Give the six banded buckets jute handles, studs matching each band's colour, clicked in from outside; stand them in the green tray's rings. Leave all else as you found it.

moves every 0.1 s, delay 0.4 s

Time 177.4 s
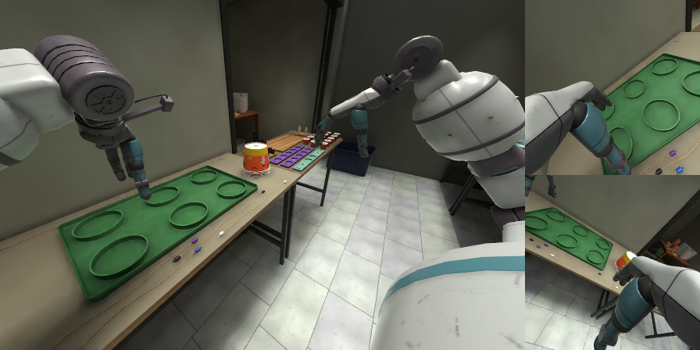C528 R561544381500600500425500566119t521486652i530630654m506630655e650567319 L423555344500600500574500433119t522514652i530370654m506370654e379525232 E452528

hold
E510502
E535508
E568515
E595521
E606523
E595521
E565514
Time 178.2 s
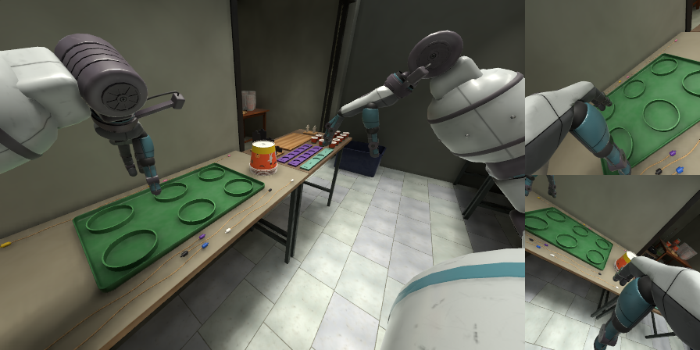C530 R579544373500600500433500575119t521486652i530630654m506630655e660567301 L437555353500600500566500425119t522514652i530370654m506370654e380525246 E459529

hold
hold
hold
hold
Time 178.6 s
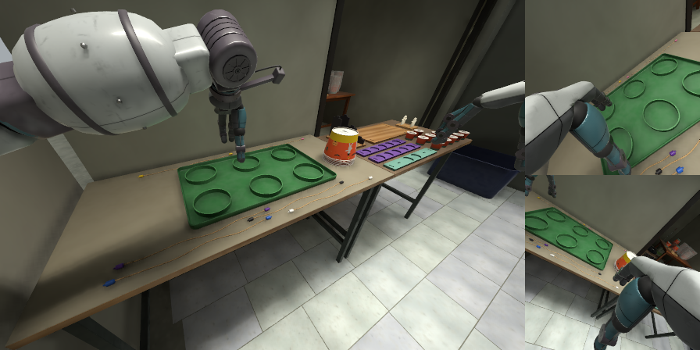C535 R630542332500600501468500595119t521486652i530630654m506630655e677565234 L492553369500600500531500405119t522514652i530370654m506370654e398523294 E482534

hold
hold
hold
R500497500 L500497500e502507502
R500492500e498501508 L500491500e505513504
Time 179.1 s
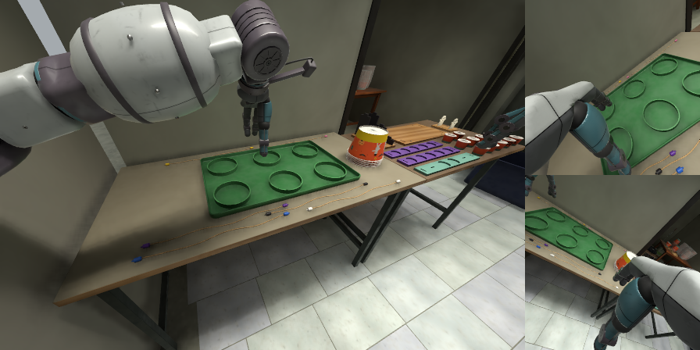C535 R635541326500600501473499596119t521486652i530630654m506630655e677564226 L499552370500600500526500403119t522514652i530370654m506370654e401522299 E485535

R500485499e497499513 L500484499e507512504
R500479500e498492512 L501479500e508506503
R500475500500500500500e498486512 L501475500e510502503
R500470500e498483514 L500470499e511499502
R500472500e499482511 L500472499501500501500e510496501
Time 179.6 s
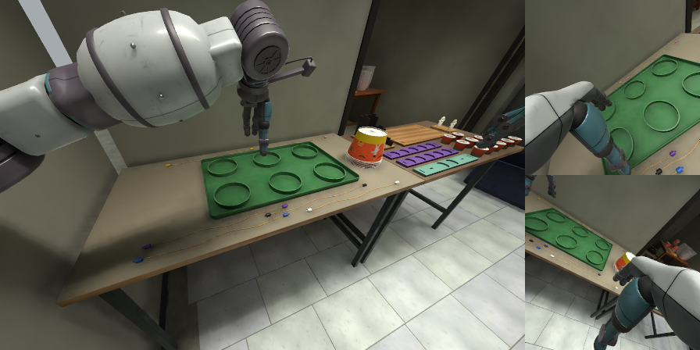C535 R635541327500600501473499596119t521486652i530630654m506630655e676568229 L499552370501600500526500403119t522514652i530370654m506370654e403530301 E485535

R499476500e499482507 L500477500e508492500
R499478500e499482506 L500478501e507491500
R500478500e499483506 L500478500e507491500
R500479500e499484505 L500479500e507492500
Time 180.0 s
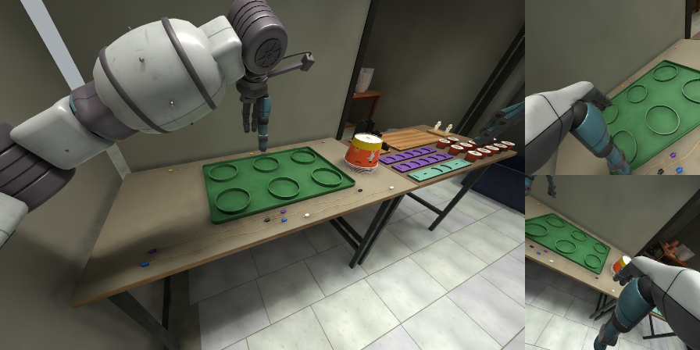C535 R634539329500600501473499596119t521486652i530630654m506630655e675571237 L498550372500600501526501403119t522514652i530370654m506370654e406539304 E485535

R500480500e499484504 L500480500e507491499
R500480500e498484504 L500480500500500500500e507490499
R500477500e498483506 L500478500e508491499
R499478501e498483506 L500478500e510493499
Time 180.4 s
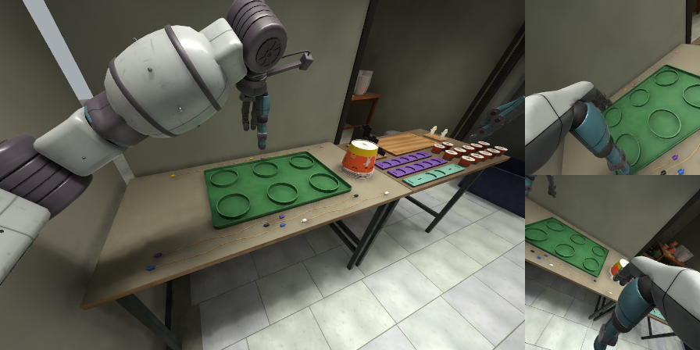C535 R634539331500600501473499596119t521486652i530630654m506630655e674572242 L497549375500600501526501403119t522514652i530370654m506370654e409545306 E485535

R499481501e498484505 L500482500e511496498
R500487501e497489503 L500488501e510499497
R500493501e497496504 L500496501499500500500e510507498
R500498501e497501505 Le509511500
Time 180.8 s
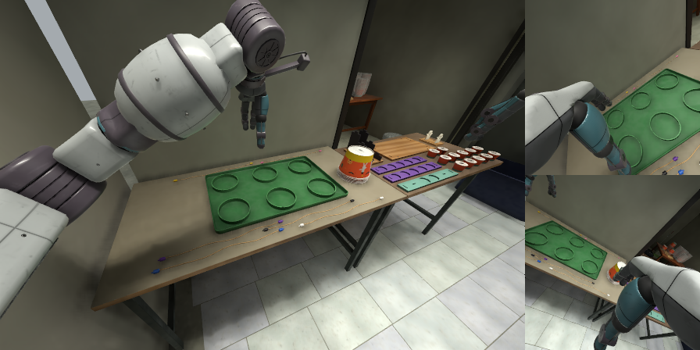C535 R633540333500600501473499596119t521486652i530630654m506630655e672575247 L497550377500600501526501403119t522514652i530370654m506370654e411551308 E485535

hold
L500499501
R500499499
hold
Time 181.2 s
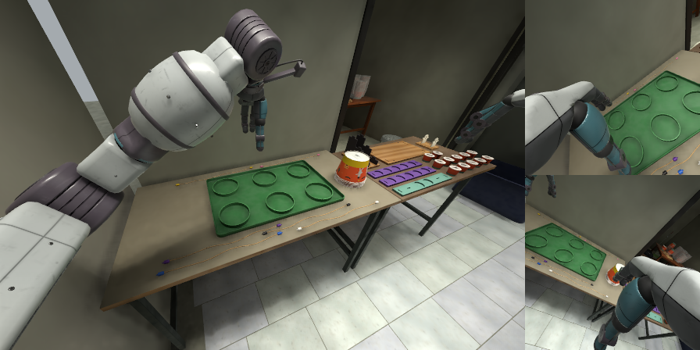C535 R632543336500600501473499596119t521486652i530630654m506630655e670579251 L496554379501600500526500403119t522514652i530370654m506370654e415560309 E485535

hold
B501498499
B503495498
B504491496
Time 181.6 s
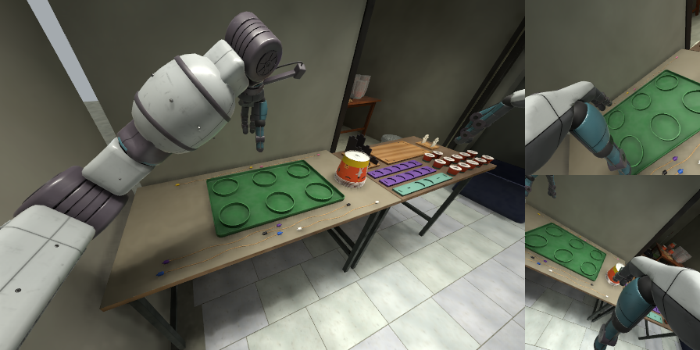C535 R632543336500600501473499596119t521486652i530630654m506630655e670579251 L496554379500600500526500403119t522514652i530370654m506370654e415560309 E485535

L502500501 B505489495
B506486494
B508483493
B509481492
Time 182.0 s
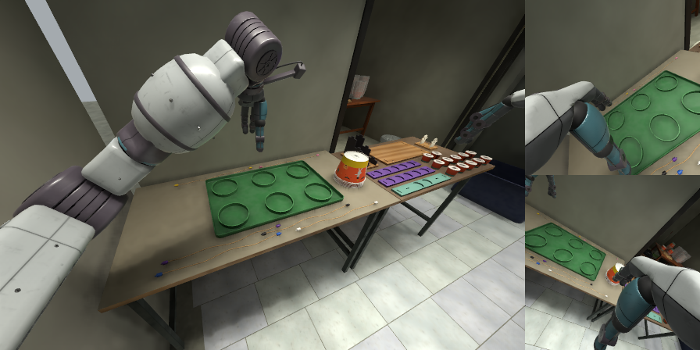C535 R633543336500600501473499596119t521486652i530630654m506630655e671579251 L496554379500600500526500403119t522514652i530370654m506370654e416560310 E485535

B510478491
B511476490
B513474489
B514471488
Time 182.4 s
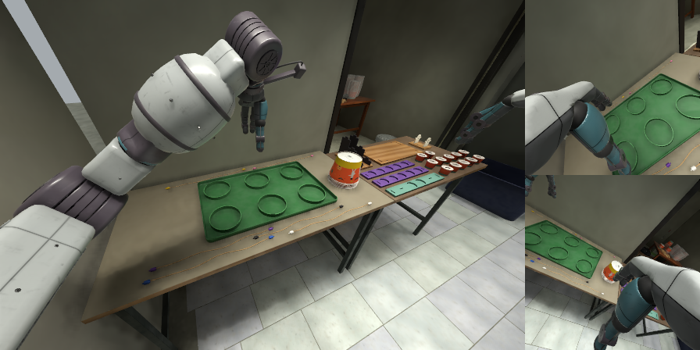C535 R632543336500600501473499596119t521486652i530630654m506630655e670579251 L496554379500600500526500403119t522514652i530370654m506370654e415560310 E485535

B514469487
B515467486
B516466485
B516464485
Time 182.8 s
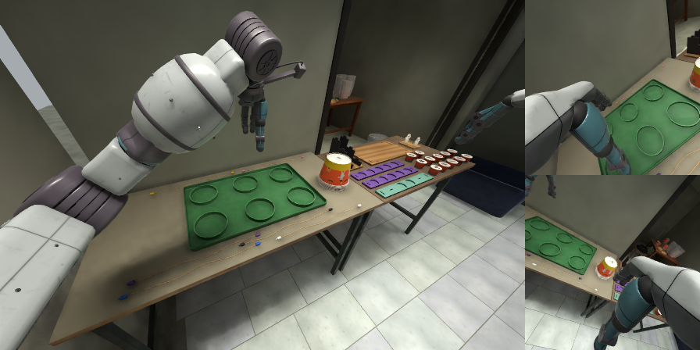C535 R632543336500600501473499596119t521486652i530630654m506630655e670579251 L496554379500600500526500403119t522514652i530370654m506370654e415560310 E485535

B517463484
B518462484
B518461483
B518460483
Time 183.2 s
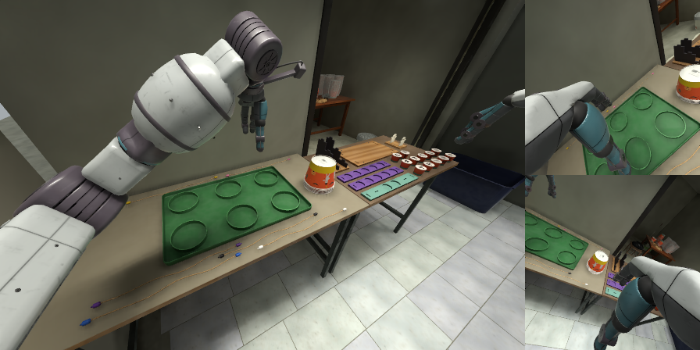C535 R632543336500600501473499596119t521486652i530630654m506630655e670579251 L496554379500600500526500403119t522514652i530370654m506370654e415560309 E485535

B519459483
B519459483
B519459483
B518460483
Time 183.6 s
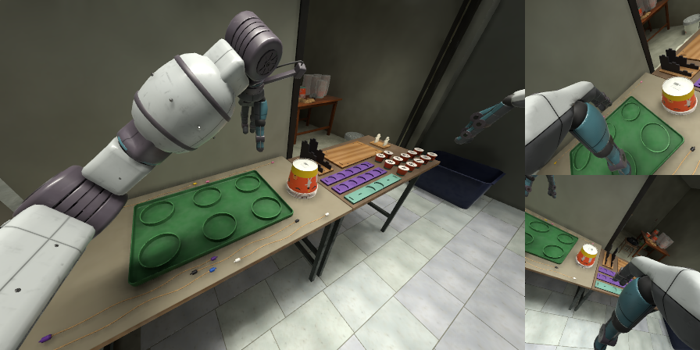C535 R632543336500600501473499596119t521486652i530630654m506630655e670579250 L496554379500600500526500403119t522514652i530370654m506370654e415560309 E485535

B518460483
B518460483
B518461483
B518462483
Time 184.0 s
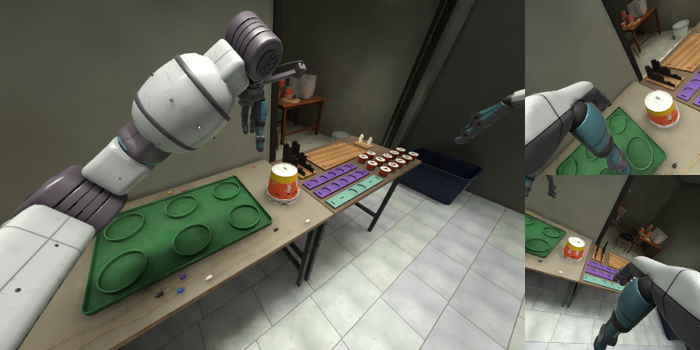C535 R632543336500600501473499596119t521486652i530630654m506630655e670579250 L496554379500600500526500403119t522514652i530370654m506370654e415560309 E485535

B517463484
B517464485
B516466486
B515467486
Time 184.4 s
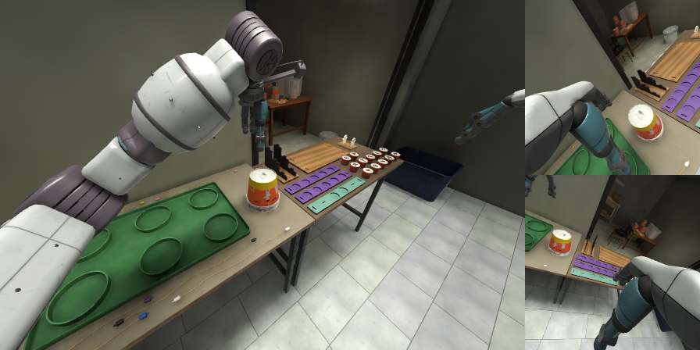C535 R632543336500600501473499596119t521486652i530630654m506630655e670579250 L496554379500600500526500403119t522514652i530370654m506370654e415560309 E485535

B514469487
B513472488
B512474489
B511476490
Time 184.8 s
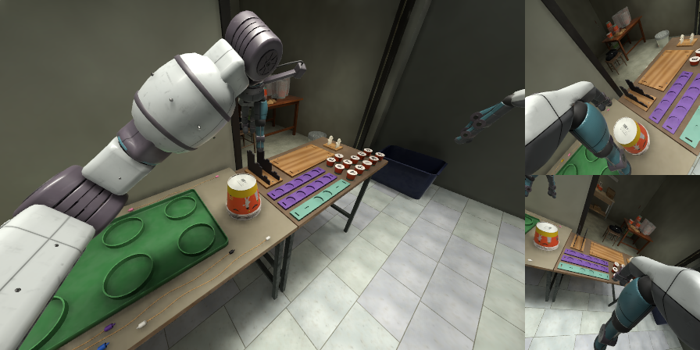C535 R632543336500600501473499596119t521486652i530630654m506630655e670579250 L496554379500600500526500403119t522514652i530370654m506370654e415560309 E485535

B510478491
B509481492
B508484493
B507487494
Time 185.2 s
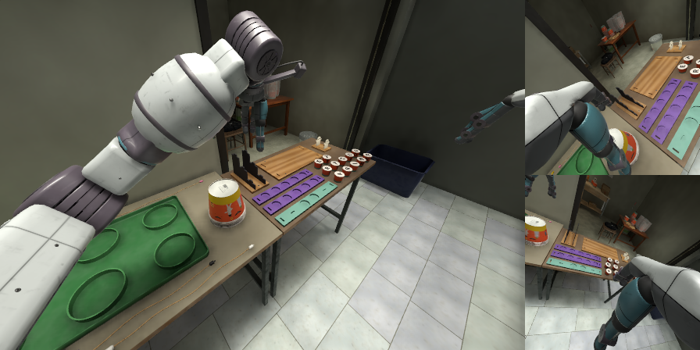C535 R632543336500600501473499596119t521486652i530630654m506630655e670579250 L496554379500600500526500403119t522514652i530370654m506370654e415560309 E485535

B505489495
B504492496
B502495498
hold
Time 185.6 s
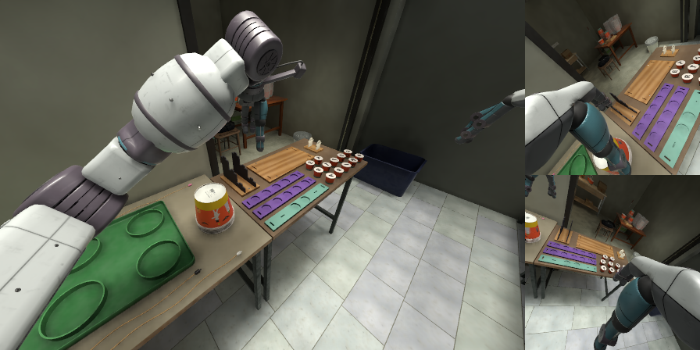C535 R632543336500600501473499596119t521486652i530630654m506630655e670579250 L496554379500600500526500403119t522514652i530370654m506370654e415560309 E485535

hold
hold
hold
hold
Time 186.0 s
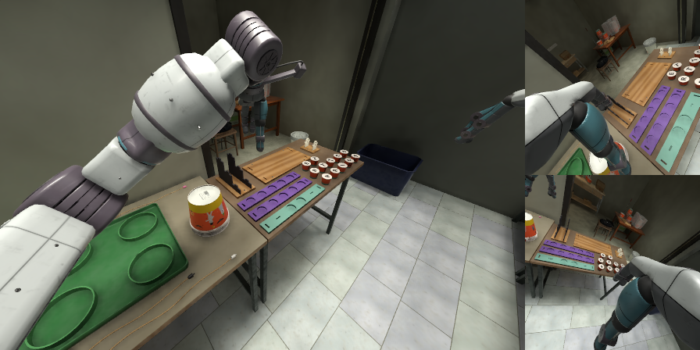C535 R632543336500600501473499596119t521486652i530630654m506630655e670579250 L496554379500600500526500403119t522514652i530370654m506370654e415560309 E485535

hold
E506500
E526500
E550500
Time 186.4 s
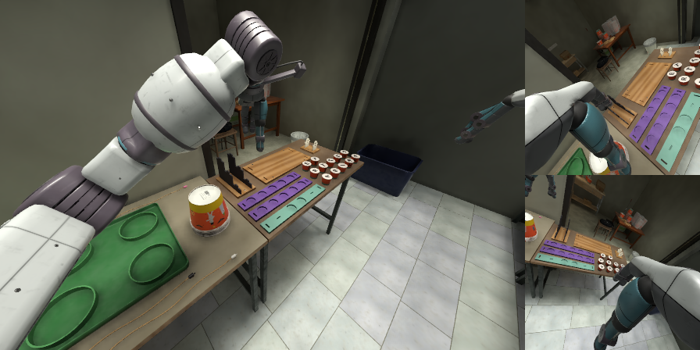C535 R632543336500600501473499596119t521486652i530630654m506630655e670579251 L496554379500600500526500403119t522514652i530370654m506370654e415560309 E485535

E561500
E551500
hold
hold
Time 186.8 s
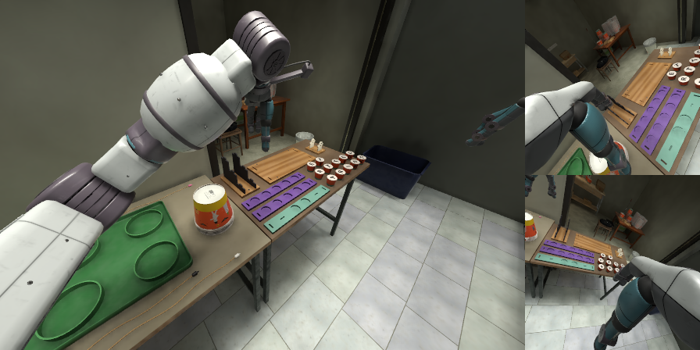C535 R641543324500600501481499598119t521486652i530630654m506630655e672579236 L509554379500600500518500402119t522514652i530370654m506370654e423560317 E490535

hold
hold
hold
hold
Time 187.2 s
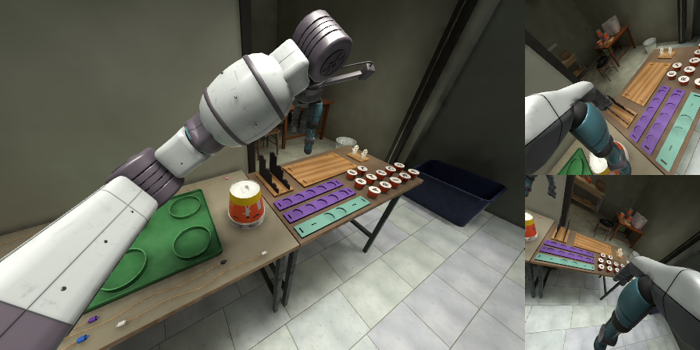C535 R656543299500600501499499600119t521486652i530630654m506630655e671579207 L535554376500600500501500400119t522514652i530370654m506370654e439560329 E500535

hold
Lt500502500i500497499m500499500
Lt500511496i500489495m500492496
Lt499520489i500480488m500487491
Lt500525483i500475482m500477483
Lt501521484i500479481m500476481
Lt501512488m500484486
Lt497505494i500494493m500492492
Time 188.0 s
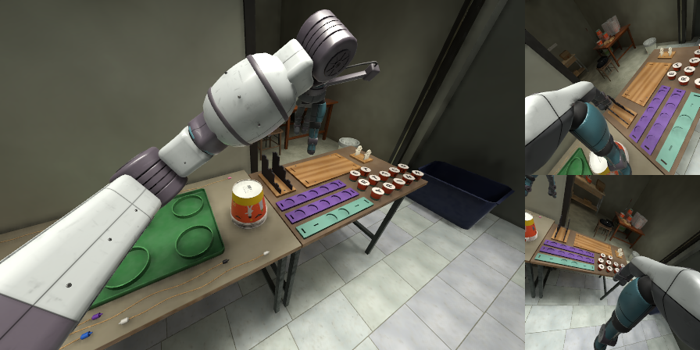C535 R656543298500600501499499600119t521486652i530630654m506630655e671579206 L536554376500600500500500400119t521523648i530362650m506363651e440560329 E500535

hold
Lt500501498
hold
Ri501500500m501500500
